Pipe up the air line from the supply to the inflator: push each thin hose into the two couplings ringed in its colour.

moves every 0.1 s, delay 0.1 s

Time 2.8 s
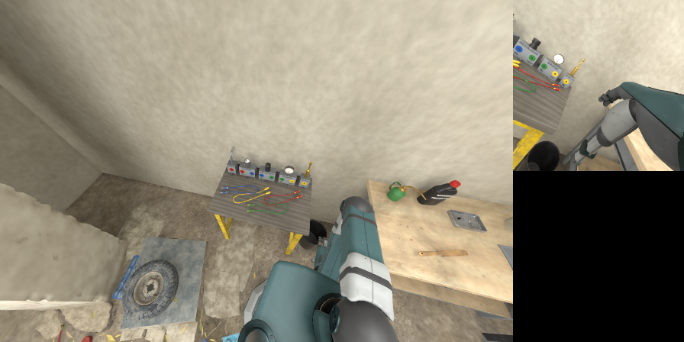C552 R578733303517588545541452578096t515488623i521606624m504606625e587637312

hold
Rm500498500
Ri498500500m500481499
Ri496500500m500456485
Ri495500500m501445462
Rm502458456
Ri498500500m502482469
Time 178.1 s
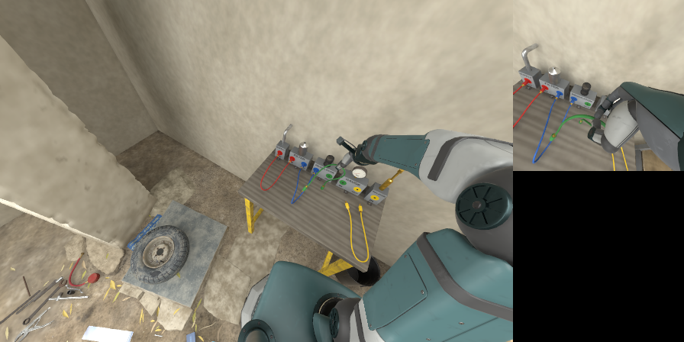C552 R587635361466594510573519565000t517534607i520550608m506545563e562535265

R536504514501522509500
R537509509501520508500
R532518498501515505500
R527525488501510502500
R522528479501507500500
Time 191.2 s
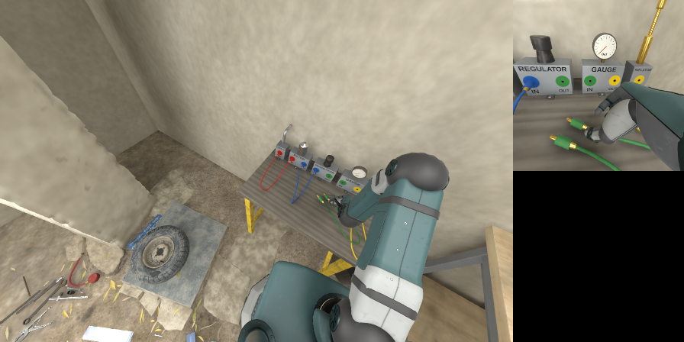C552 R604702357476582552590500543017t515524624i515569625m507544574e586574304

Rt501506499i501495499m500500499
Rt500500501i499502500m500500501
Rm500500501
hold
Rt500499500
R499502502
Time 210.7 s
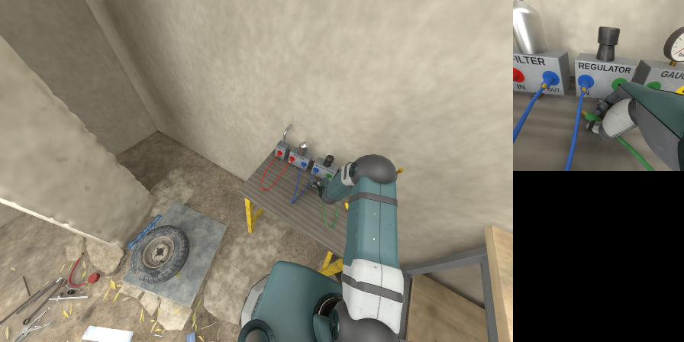C552 R586710387467585541578500563002t517535624i517561625m506544563e574585314

R505481499497509509500t500514495i501485495m500501500
R507481497499518517500t501508498i500491498
R509486497500522520500t501506498i500493498
R509490497500524521500
R509494496499524521500t501507498i501491497
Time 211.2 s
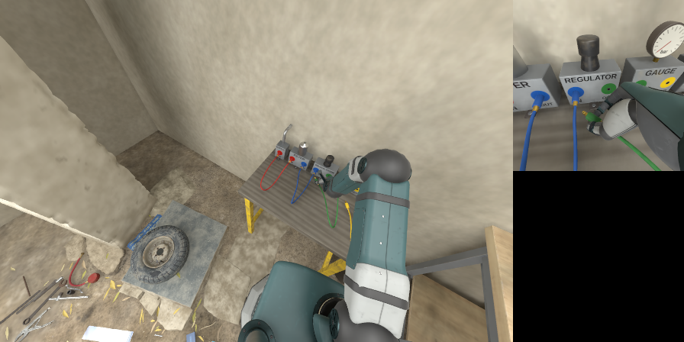C552 R590702386458575551589525537004t516534624i516561625m506545563e575578310

R510496496499524520500i501492497
R510499496499525520500i501493498
R510501496499526519500i501492498
R509501496499526518500t502508498
R509501496499526518500
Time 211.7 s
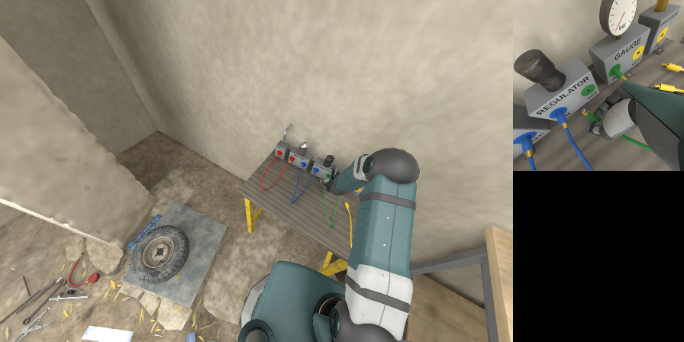C552 R594700385461561569582557496003t516534624i515561625m506545563e576576309

R509501496499526517500t502507498
R509500497499526517500
R508499499499523514500
R507499500499518511500
R504499501499510506500
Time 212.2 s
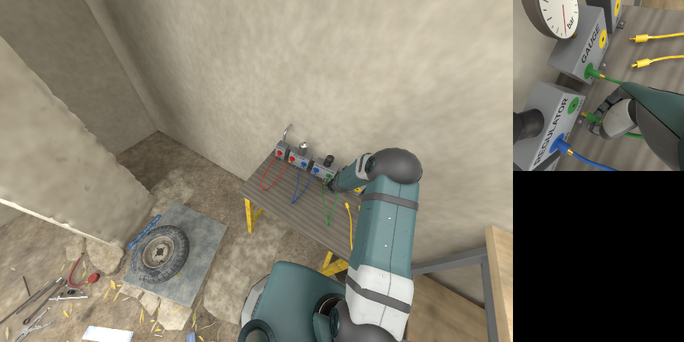C552 R599700385478553582555576466003t516535624i515561625m506545563e577575308

hold
hold
hold
R504498504
R507496507500501500500
R506496506
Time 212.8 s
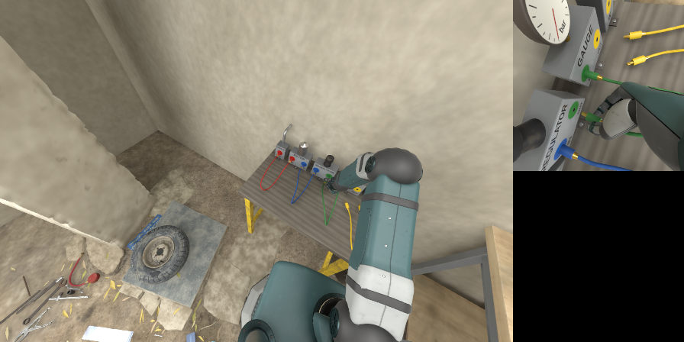C552 R600699386480553582553577464003t516535624i515561625m506545563e577576308

hold
hold
hold
R500499500
R501499500
R502498502
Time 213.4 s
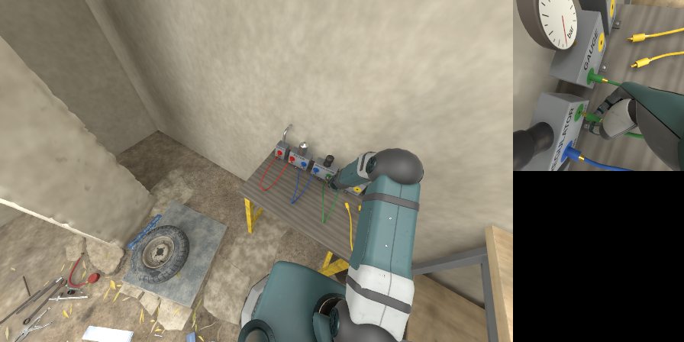C552 R602698387480553583553577463003t516535624i515561625m506545563e577575308

R503498503
R502502504
R500506503
R500502502
R502496501
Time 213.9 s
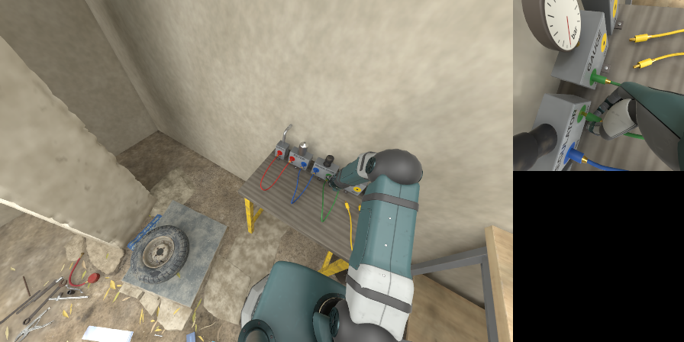C552 R602699388480553582553577463003t516535624i515561625m506545563e578577309

R502496501
R501500502
R501502503t503508498i502490497
Rt503510497i502488496
Rt502508498i501490497
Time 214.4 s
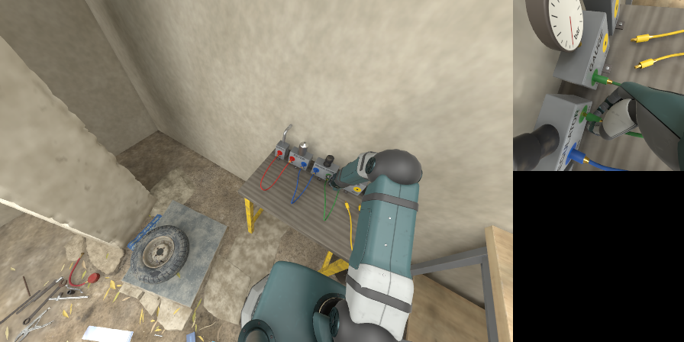C552 R603699389480553582553577463003t516535624i516561625m506545563e578577309

Rt502510497i501488496
Rt502512496i502486495
Rt503514495i503485494
Ri503484494
Rt503516494i503482493
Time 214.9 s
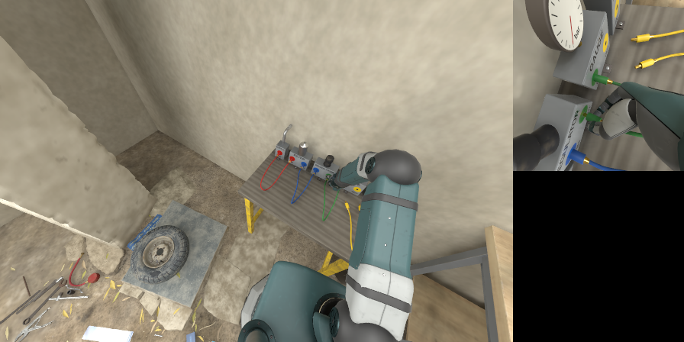C552 R603699389480553582553577463002t517535624i516561625m506545563e578577309

hold
hold
R500501500t503522491i504476490
R500503500t503523490i505475489
R501504501t503524490i503474488
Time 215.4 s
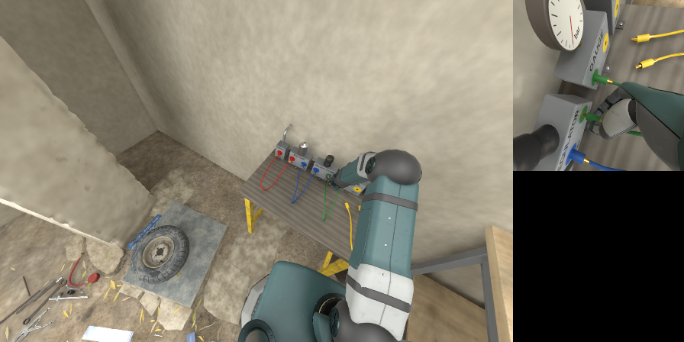C552 R603699389480553582553577463001t517536623i520561625m506545563e578577309

R501504502t503523490i501473487
R502503503t505520492i504477490
R503500505t506522491i504476489
R503498505500501500500t507524490i505475489
R504498506
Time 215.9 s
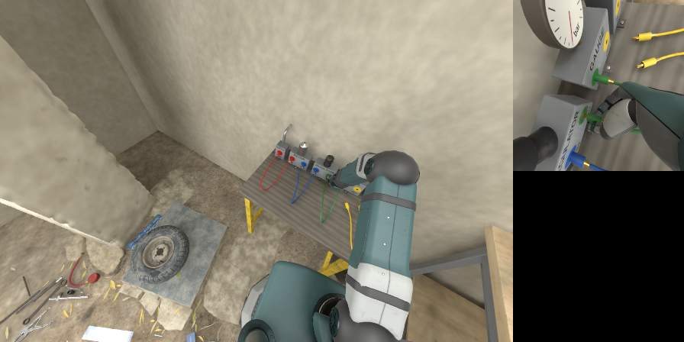C552 R604700390480553582553577463001t514536623i516560625m506545563e579579310

R503499505
hold
hold
hold
R501500502t506517494i503482493
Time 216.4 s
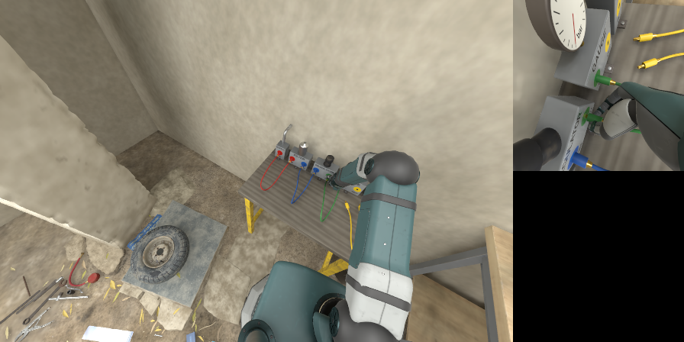C552 R604700391481553583552577463001t514536623i516560625m506545563e579579310

R501501501t502505499i501494499
R501501501t500499500i500501500
R500501500t500497500i500503500
R498501495t500497500i500503500
R495502490
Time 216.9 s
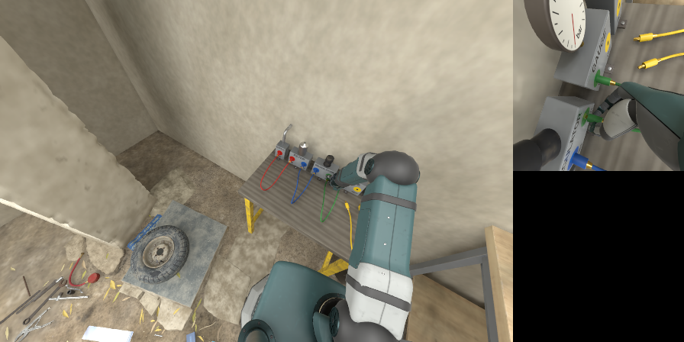C552 R604700390481553583552577463005t514533624i515563625m506545563e579578309

R493502487500500500500i500501500
R493502488t501497500i500499500m500500502
R495501492i500499500
Ri499500500m500498504
Rt501498501i500501500m500499503
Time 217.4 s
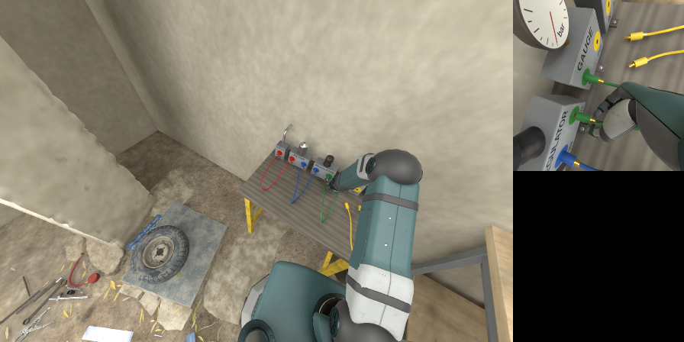C552 R602701385481552583552577463009t515530624i516564625m506545564e578576309

Rm500498505
Rt500504500i500496500m500500508
R501499500t500505500
R502498499t500505500i500495500
Rt500504500i501495500
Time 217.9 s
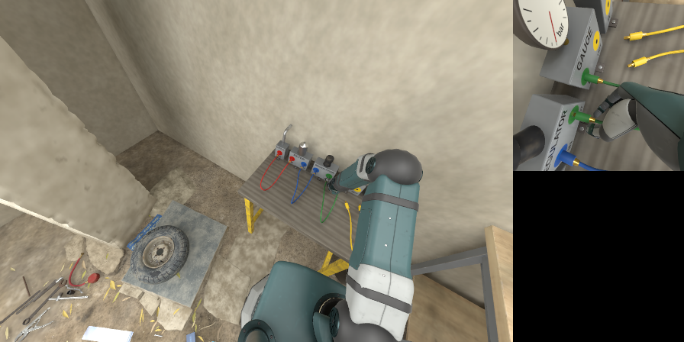C552 R602701385481553583552577463005t515532624i515562625m506543574e578576308

Rt500504500i501495500
Rt500504500i501495500
Rt500504500i500495500
Rt500503499i500496499
R500500501t501513495i502487494m500500498
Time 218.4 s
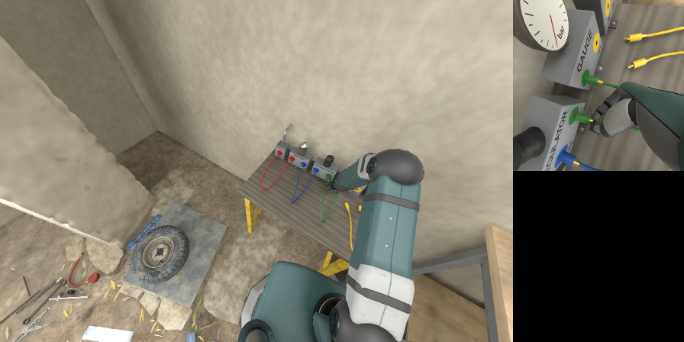C552 R602700385481553583552577463000t515536625i516557626m506543574e578576308

R499499503t503524490i505476489m500500497
R499498504t503527489i505473488m500500497
R501498506m500500497
R503497509t502522491i504477490m500500497
R506496512t502517494i503482493m500500497
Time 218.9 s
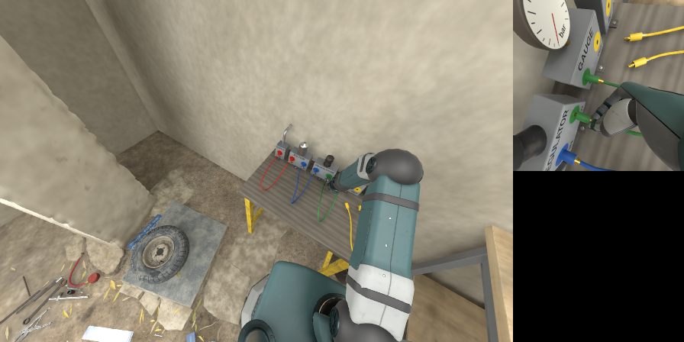C552 R602700386481553583552577463000t514539624i516555626m506543570e578576309

R507496514t503512496i502486495m500500497
R506496515t503506498i501492497
hold
Rm500500502
Rt503505499
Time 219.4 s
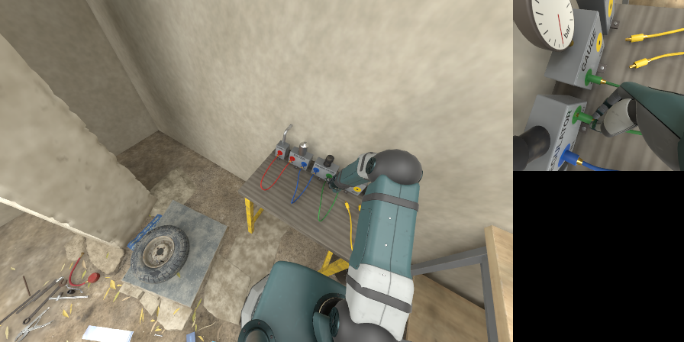C552 R603700387480554582552576461000t512540623i516557626m507544567e578577309

hold
R505497513i502489497m500500501
hold
R505496512
R505495510
R506495511
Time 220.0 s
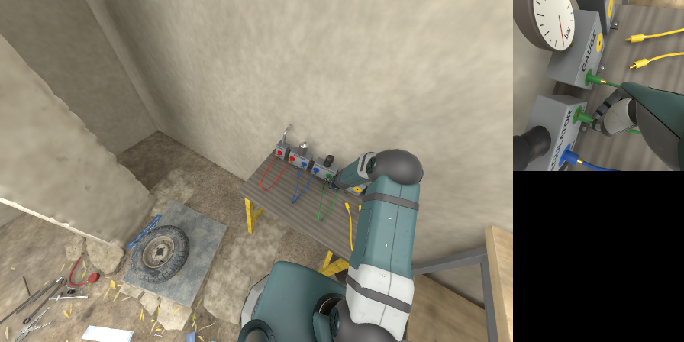C552 R603699387481554582552576462000t513541624i516558627m507543569e578576309

R506495511
R505497510
R503498510
hold
hold
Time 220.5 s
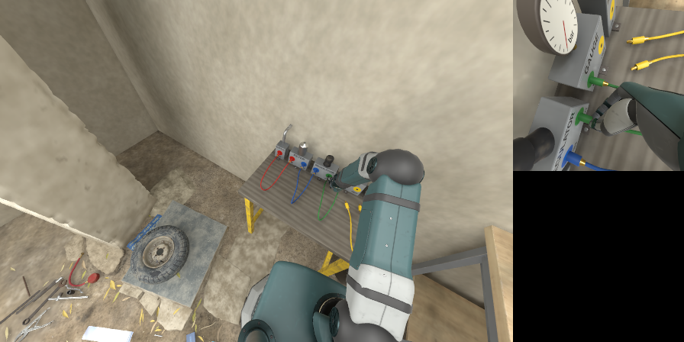C552 R604699387481554582552576462000t514541624i516557626m507543569e579576309

hold
hold
hold
R500500506
R497502501
R496503498
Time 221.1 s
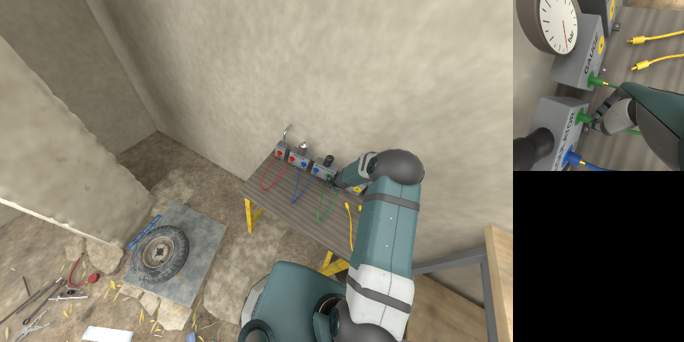C552 R603699387481553582552577462000t515541624i516557626m507543569e578576309

R495503497
R495502497
hold
hold
hold
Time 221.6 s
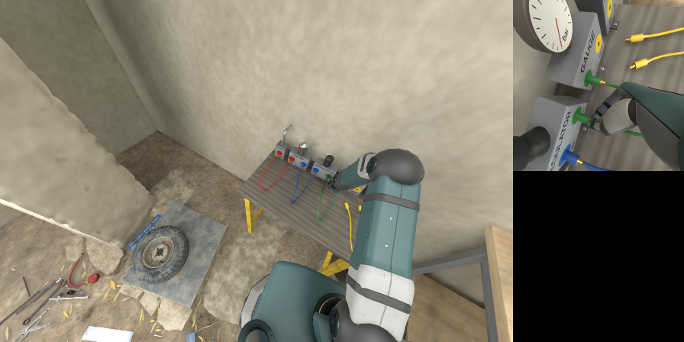C552 R602699386481552583552577463000t517540624i517555626m507543569e578576308

R497501498
R498499496t499503499i501495498m500500501
R500494489t498495500i499504500m500500503
R502489481500501499500t498487500i498514500m500500504
R505488470502499497500t499485501i498516501m500500504
R509490460503496494500i499511500
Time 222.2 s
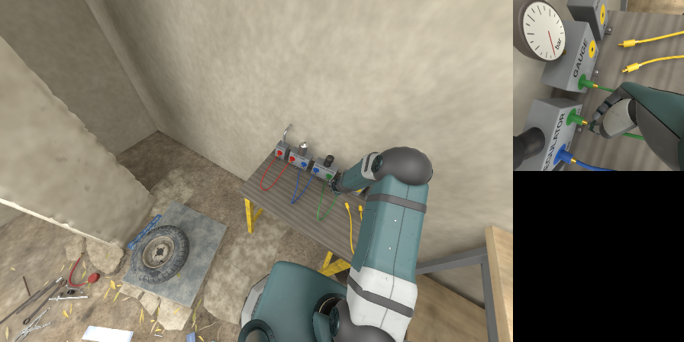C552 R603696378482552583554576464008t515530624i515564625m507543574e579570304

R517494454504491487500t500495500
R526497453505486480500
R536500457505484474500
R543500463503485471500
R545500466501486469500
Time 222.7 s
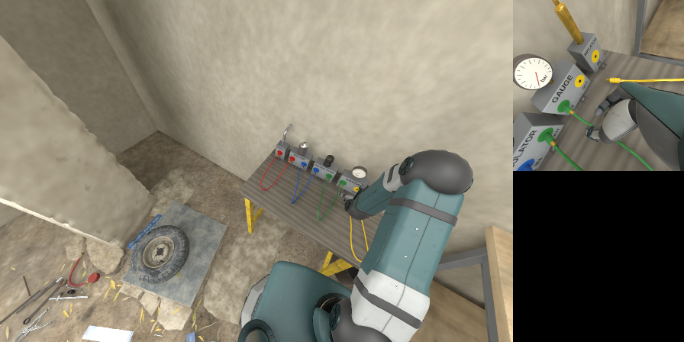C552 R618694355482553583584552485015t515525624i515568625m507543575e590568297

R544501468499488468500
R542508468497491470500
R538517468495494473500
R528524474496497480500
R518526481497499488500
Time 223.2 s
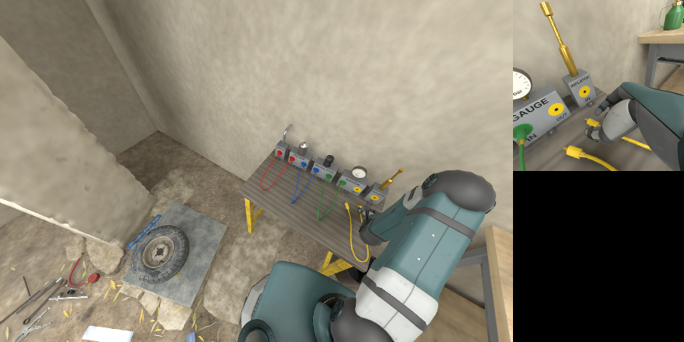C552 R637701339498563577600505498015t515525624i515568625m507543575e606580293

R509517489499500494500
R504506496
R501501499500500500500
hold
R500500501
R500503509500499500500
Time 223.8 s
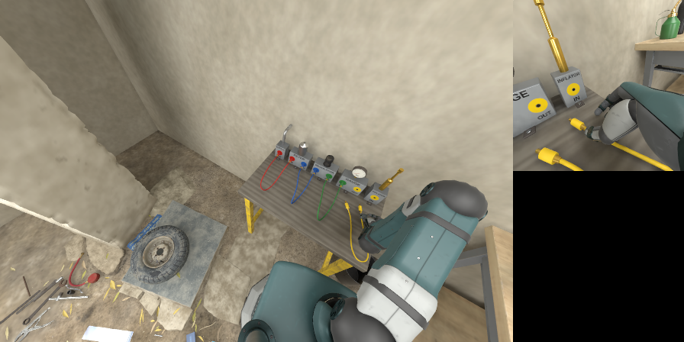C552 R640705336501564576600500498015t515525624i515568625m507543575e609586293

R499508517500497500500
R499511520500497500500
R500511518500497500500
R500510514
R500509510500499500500
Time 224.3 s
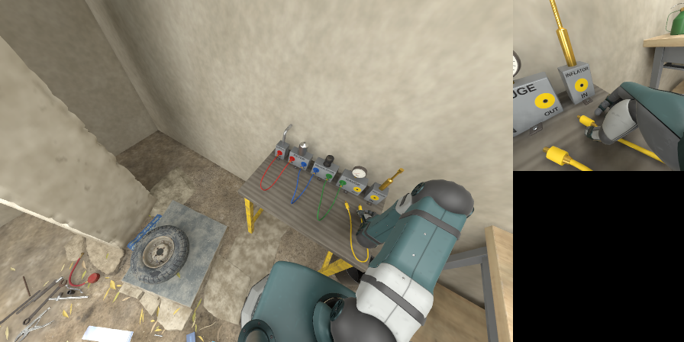C552 R640710345498565576600500503015t515525624i515568625m507543575e608591297

R499506505500499500500
R499505502
Rt498499500
Rt497499500
R499505501t497504500i499497500
Rt498504500
Ri499496500
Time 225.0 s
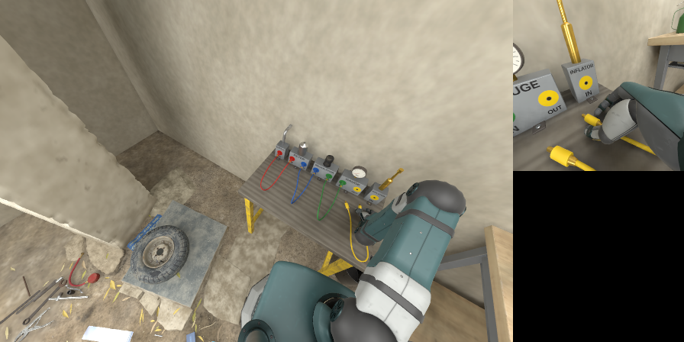C552 R640710347498564577600499504013t517527624i516567625m507543575e608592298

Rt498505500
Ri500495500
Rt498504500i500495500
Rt498505500i500494500
Rt498505500i500493500
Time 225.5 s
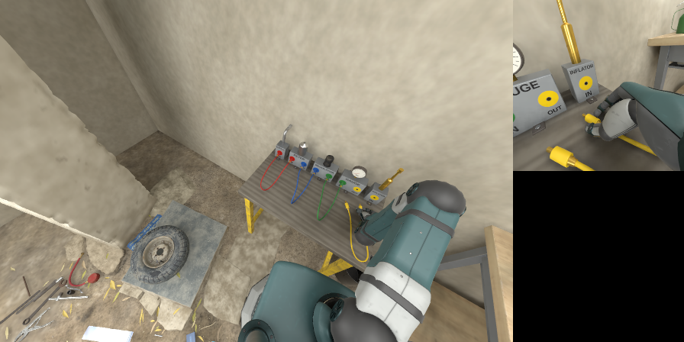C552 R640710347498564577600499504007t517531625i516565626m507543575e608592298

Rt498506499i500492499
Rt498501499i500491499
Rt499507498i501490497m500500499
Rt500514495i502484494m500500497
Rt501521492i503478491
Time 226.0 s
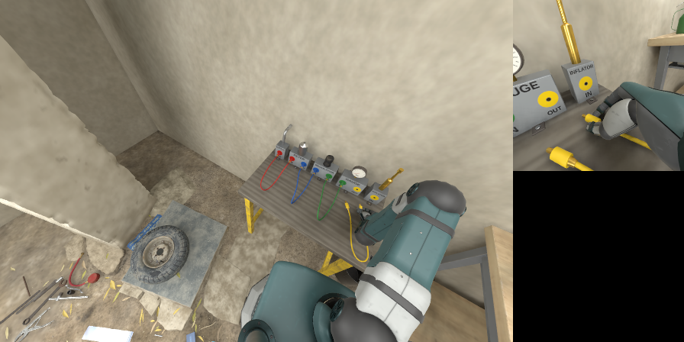C552 R640710347498564577600499504003t517534624i516561626m507544573e608592298

Rm500500497
Rm500500497
Rt500519493m500500497
hold
Rm500500497
hold
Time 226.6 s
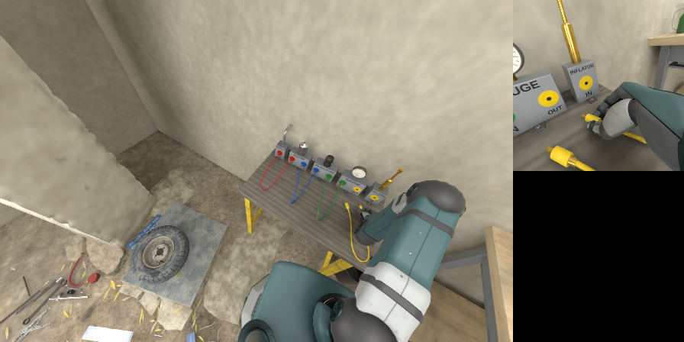C552 R640710347498564577600499504002t517535624i517561626m507544568e608592298

R499505500497499501500
R499504501490496500500m500500497
R499503503483492499500
R499502504477487498500
R500499504476485498500m500501498
R499492502484490499500
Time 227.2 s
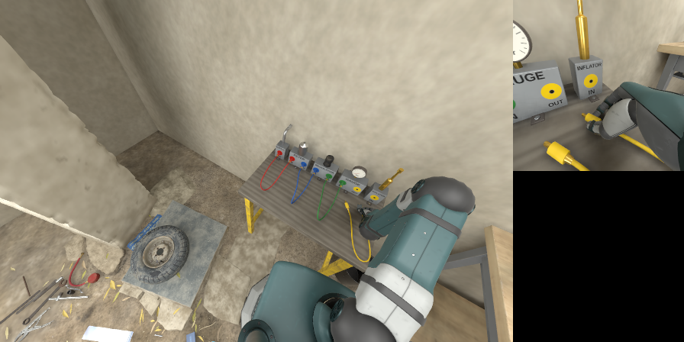C552 R641710348491581558598498518002t517535624i516561626m507544564e605583296

R500481500494499504500
R504466500501510512500t501518493i503480492
R508461499504519518500t502516494i502482493
R511471499505523521500t503516495i503483494
R511485500504524521500
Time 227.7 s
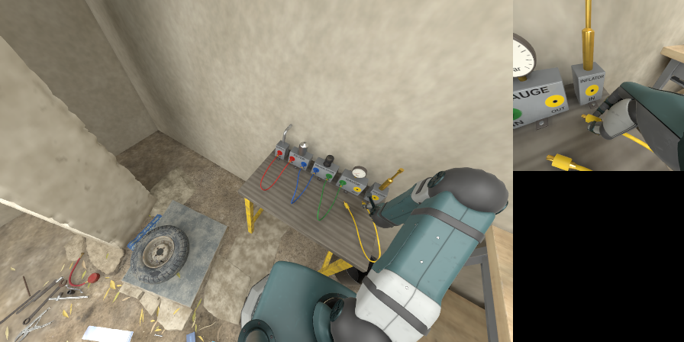C552 R642697347482581556598518505002t515535624i515560626m507545563e601568289

R512494500504525521500t503511497i502488496
R512500500504526520500t503510497i501489496
R512505500503527519500t503511497i501488496
R511509501502525517500t503509497i501490497
R509514502501518512500
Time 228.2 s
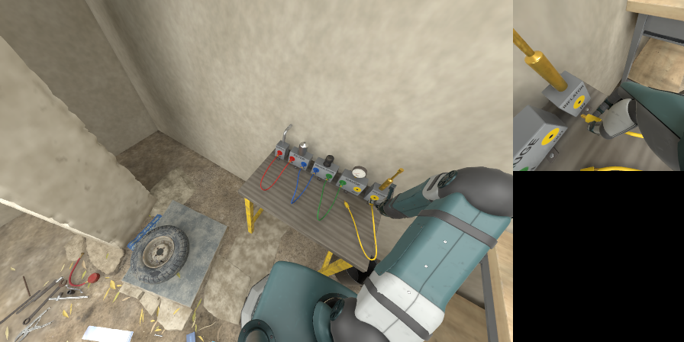C552 R648695348484570570578553465003t515535624i516561626m507545563e602569289

R506515501500511507500
R503510500500505503500
hold
hold
hold
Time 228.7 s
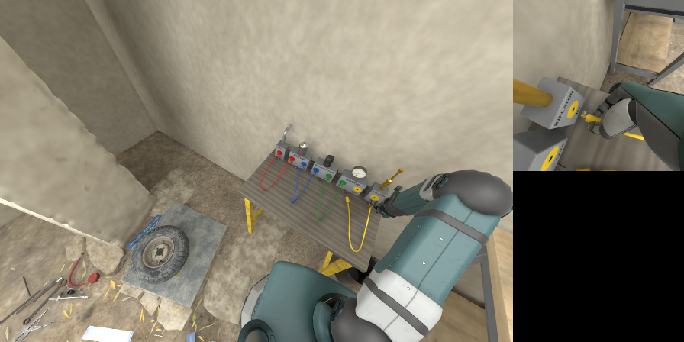C552 R650700349488567573567560456003t516535624i516561626m507545563e603572290

R505497504
R508495507
R506496506
hold
hold
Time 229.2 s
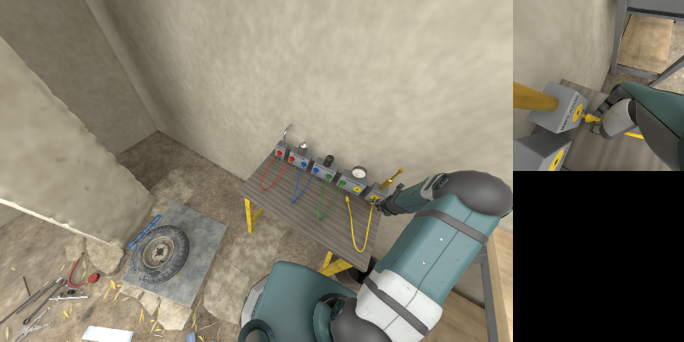C552 R653698351488568573567560456003t516535624i516561626m507545563e604573290

hold
R501500500
hold
R502499501
R503498503
R503502503
R501506503t504509498
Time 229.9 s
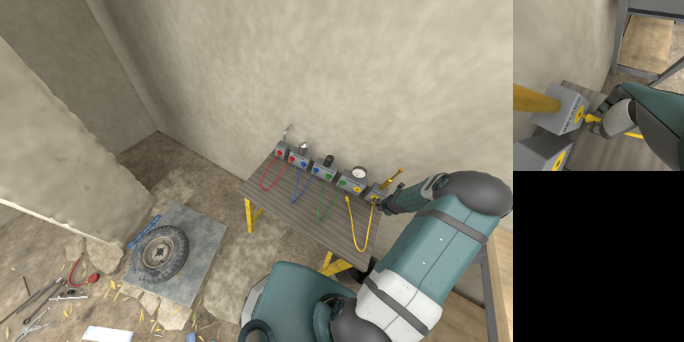C552 R654698352488568573567559456003t516535624i516561626m507545563e604573290

R501502502
R501495501
R502496501
R502501502
R501503502
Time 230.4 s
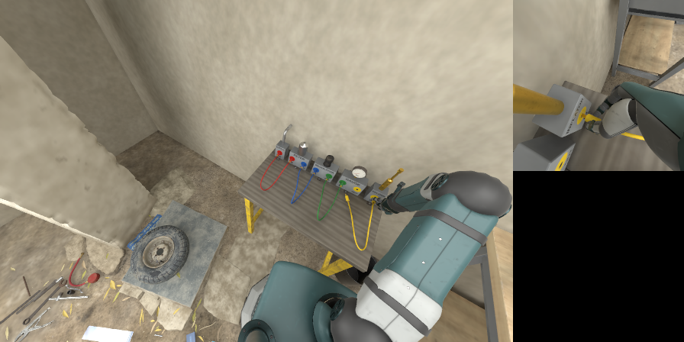C552 R654698352488568573567559456003t518535625i516561626m507545563e604574291

R500501501
Rt501511496i501489496
Rt501509497i501491497
Rt501511497i501489497
R500503501t502512496i502487496
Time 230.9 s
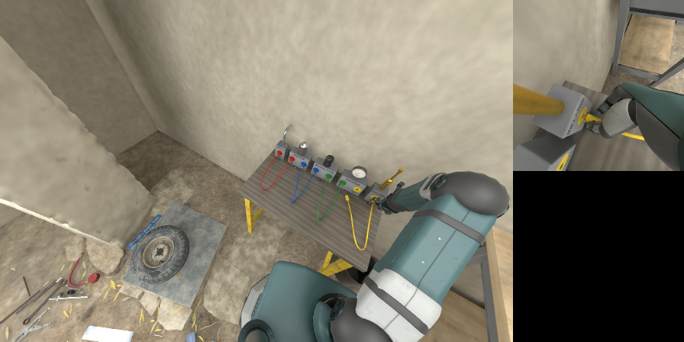C552 R654699353488568573567560456002t517535624i515561626m507545563e604574291

R501505501t502513496
R502503503
R503499505t503516494i503484494
R503498506t504518493i503481493
R504498507500500500500t505521492i504478491
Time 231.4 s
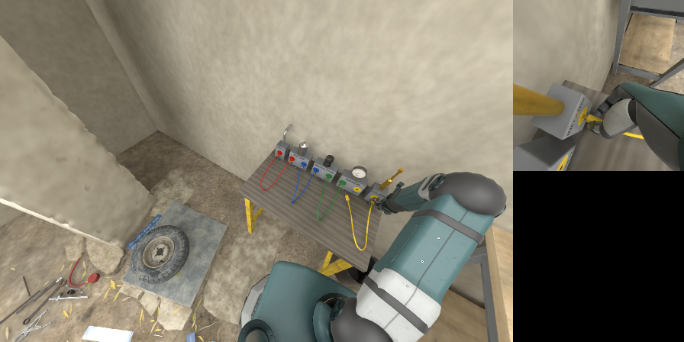C552 R655700354488568573567560456001t515536624i516561626m507545563e605576291

Rt506523491i505475490
Rt505525489i505473488
R501499504t506526488i506472487
hold
Rt505520492i504478491
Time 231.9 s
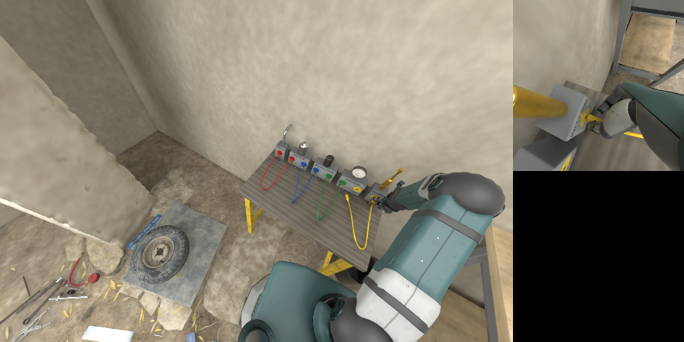C552 R655699354488568573567560455001t515537624i515561626m507545563e605576292

R501500502t501507498i501492498
R501501501t500499500i500501500
R501501500t500497500i500503500
R500501500t501495500i500505500
R497502496t501493500i500505499m500499505
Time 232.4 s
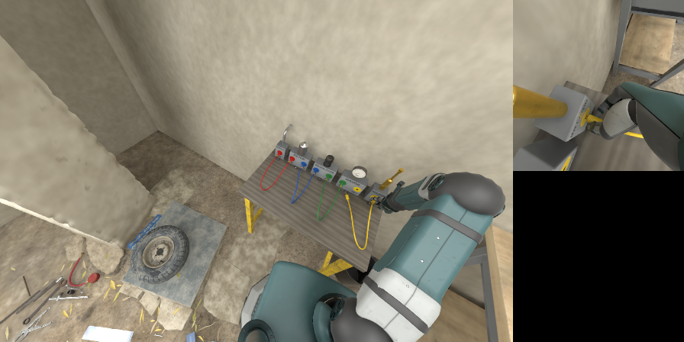C552 R656700354488568573567560456005t515534624i515563626m507545563e605576291

R493502491500501501500t500494500i500502499m500499504
R491502488m500499508
R492501489499501501500t500499500i500499500
R495501494m499501504
Rm499500502
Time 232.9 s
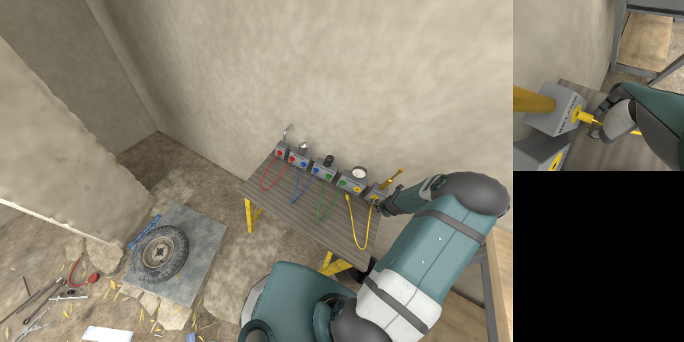C552 R652700350488568572566560454012t515528624i515566625m507543571e604574290

R499501500500500500500m500500502
Rm500500502
Rt500504500i500496500m500500502
hold
R501500500i500496500
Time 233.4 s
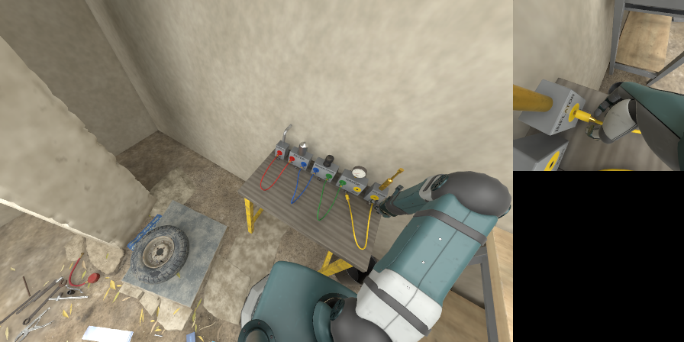C552 R652701349488568572565560454009t515529624i515564625m506543574e604574290

Rt500503500i500496500
Ri500496500
Rt499503500i500496500
Rt500503500i501495500
Rt500503500i501495500
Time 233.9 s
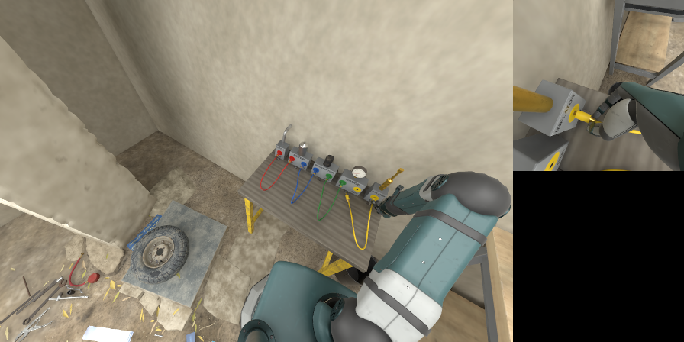C552 R652701349488568572565560454002t515534624i516558625m506543574e604574290

Rt500503500i501495500
R500498501t500499500i500499499
R501496503t501509497i502490496m500500499
R502496506t502518493i503481491m500500497
R503497508t503525490i505475488
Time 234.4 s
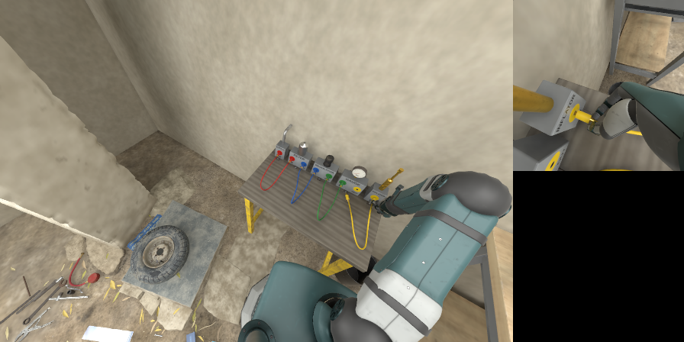C552 R652700350488568572565560454000t515536624i516556625m506543574e604574290

R505497511t504523490m500500497
R506497514501499499500m500500497
R506496513501499499500i505475488m500500497
Rm500500497
Rm500500497
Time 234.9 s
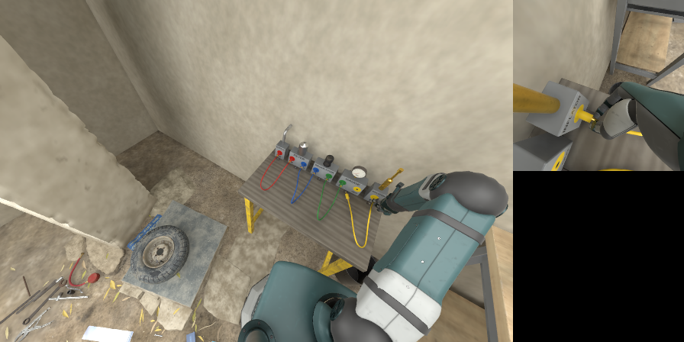C552 R653700352487569572565560454000t513538623i516557625m506544569e604574291

hold
Rt504521491m500500497
hold
R503497509m500500497
R501498505
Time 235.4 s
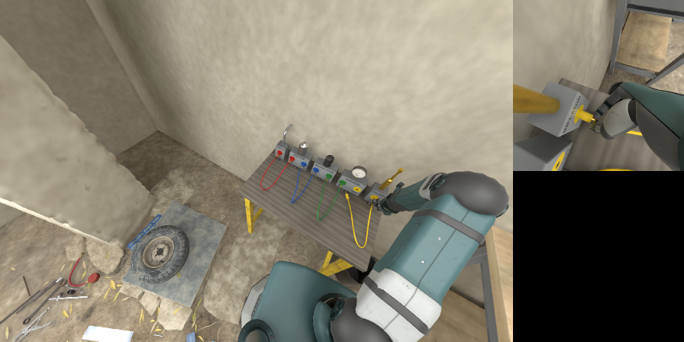C552 R653700352487569572565560454000t513539623i516557626m506544565e604574291

R500499500
R498500497501500499500i505473488m500501499
R497501495
R497501496
R497500497500500500500t503523490i505474487
